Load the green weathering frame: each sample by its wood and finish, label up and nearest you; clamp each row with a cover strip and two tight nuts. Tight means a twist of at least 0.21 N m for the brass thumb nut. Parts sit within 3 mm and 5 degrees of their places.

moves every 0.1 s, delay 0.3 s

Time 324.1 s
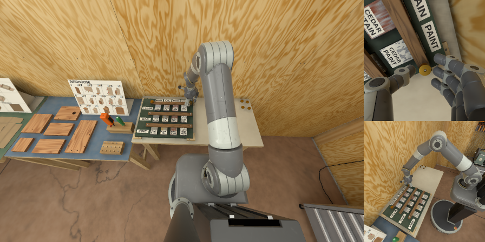C560 R520701414505600508548491587036t500469676i530528678m500528678r470528678e528560341

R552496499498480499500
R554499499498477499500
R555500499498472499500
R556500499498468498500
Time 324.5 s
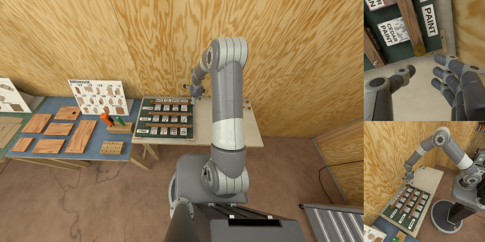C560 R538696413504600507524492597036t500469676i530528678m500528678r470528678e541557339

R556500498498466498500
R555500499498466499500
R556500499498466499500
R556500499498465499500
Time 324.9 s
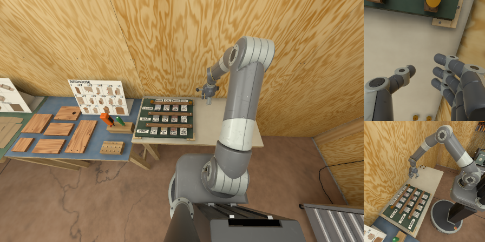C560 R560696412503600506484495599036t500469676i530528678m500528678r470528678e559558337

R555500499498465499500
R555500499498465499500
R555500499498466499500
R556500499499466499500
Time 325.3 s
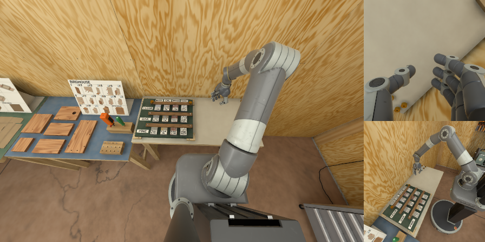C560 R587696412502600504431498572036t500469676i530528678m500528678r470528678e578563334

R555500499499465500500
R555500499499465500500
R554503499499467499500
R552508499499471499500
